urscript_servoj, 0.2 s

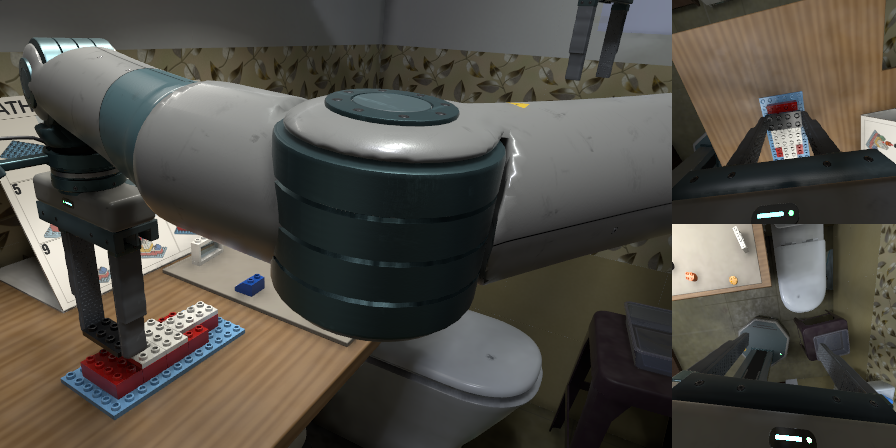R joints 123 41 -83 122 -53 100 -94, 406 -167 322, 0 0 -100, 0 -100 0, 128. L joints 82 80 -77 81 -92 94 -76, 515 683 67, 0 0 -100, 98 22 0, 63. Torso joints 678. Camera 32 829 385, 66 -65 -38, -68 -73 5
servoj([2.1517, 0.7130, -1.4448, 2.1360, -0.9205, 1.7381, -1.6329]) # right
rq_move(0) # right
servoj([1.4234, 1.3989, -1.3496, 1.4216, -1.6049, 1.6376, -1.3310]) # left
rq_move(130) # left
set_torso([0.678])

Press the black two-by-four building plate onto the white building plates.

servoj([1.4035, 1.4047, -1.3556, 1.4140, -1.6099, 1.6139, -1.3288]) # left
rq_move(150) # left
